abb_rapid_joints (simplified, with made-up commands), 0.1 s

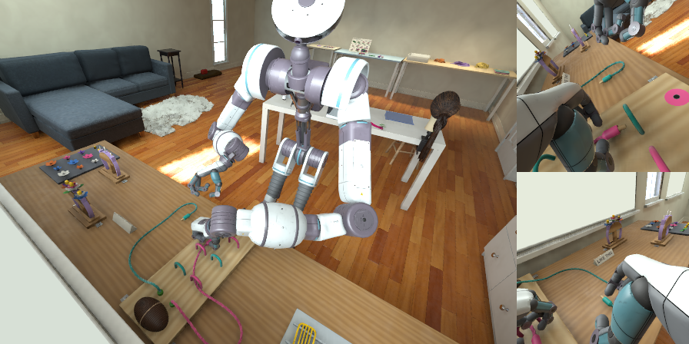R joints 17 37 -37 141 -21 -95 118, 500 -168 118, 54 30 -79, 48 -88 -1, 23, tips 24 28 133, 25 89 135, 9 54 93. L joints 60 27 -55 95 71 -69 -42, 625 -39 37, 0 0 -100, 0 100 0, 14, tips 24 -34 133, 26 -83 136, 8 -54 93. Torso joints 500. Base. Camera 1014 422 813, -69 -43 -59, -57 82 5
T_ROB_R: MoveAbsJ [17.3,36.6,-37.4,140.6,-21.0,-94.7,118.5], v10, fine, tool0;
T_ROB_R: g_MoveTo 23.0;
T_ROB_R: Set_thumb [23.9,28.1,132.7];
T_ROB_R: Set_index [24.9,88.7,134.7];
T_ROB_R: Set_middle [8.7,54.4,93.3];
T_ROB_L: MoveAbsJ [59.9,27.0,-55.2,95.0,71.1,-69.1,-42.1], v10, fine, tool0;
T_ROB_L: g_MoveTo 14.1;
T_ROB_L: Set_thumb [24.0,-34.0,133.1];
T_ROB_L: Set_index [25.5,-82.7,135.6];
T_ROB_L: Set_middle [8.4,-54.2,92.7];
Set_torso [499.9];
Set_base [0.0,0.0,0.0];

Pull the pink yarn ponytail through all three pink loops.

T_ROB_R: g_MoveTo 23.3;
T_ROB_R: Set_thumb [23.9,27.9,132.7];
T_ROB_R: Set_index [25.0,89.2,134.8];
T_ROB_R: Set_middle [8.7,54.3,93.6];
T_ROB_L: MoveAbsJ [60.0,26.8,-55.6,94.0,72.3,-69.2,-46.0], v40, fine, tool0;
T_ROB_L: g_MoveTo 14.0;
T_ROB_L: Set_thumb [24.1,-34.1,133.3];
T_ROB_L: Set_index [25.8,-82.2,135.1];
T_ROB_L: Set_middle [8.0,-54.4,92.1];
